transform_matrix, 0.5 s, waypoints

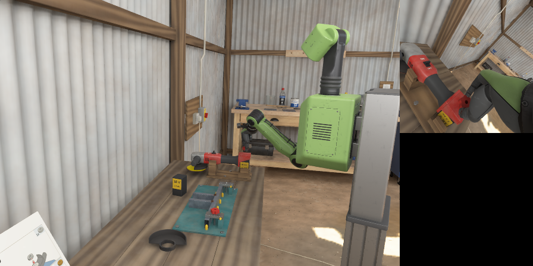R 513 -406 975, 3 -11 -99, 62 -77 10, 13, tips 15 26 124, 15 64 125, 7 45 63, -10 43 56. Base. Camera -143 1138 1405, 51 -83 -21, -85 -53 2
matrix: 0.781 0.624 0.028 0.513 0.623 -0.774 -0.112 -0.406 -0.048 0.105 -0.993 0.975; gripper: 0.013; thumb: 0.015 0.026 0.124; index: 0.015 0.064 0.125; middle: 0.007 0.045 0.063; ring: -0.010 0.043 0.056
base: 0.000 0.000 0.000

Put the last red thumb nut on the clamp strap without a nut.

matrix: 0.317 0.948 0.020 0.508 0.948 -0.315 -0.043 -0.247 -0.034 0.033 -0.999 0.932; gripper: 0.000; thumb: 0.017 0.044 0.119; index: 0.018 0.048 0.119; middle: 0.006 0.044 0.064; ring: -0.010 0.042 0.056
